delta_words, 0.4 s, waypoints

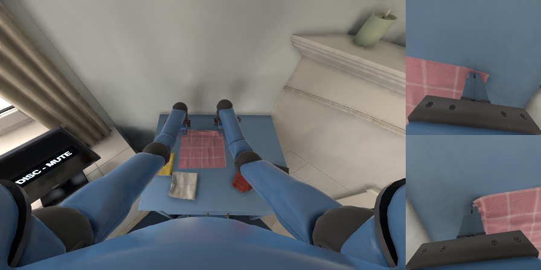R 109 765 542, 0 100 4, 2 4 -100, 2. L -120 799 554, 0 100 2, -2 -2 100, 3. Base. Head 0 56. Camera 988, 0 83 56, 100 0 0

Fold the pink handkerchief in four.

R right 0 close 2 L down 4 near 4 tipaway 0 close 3
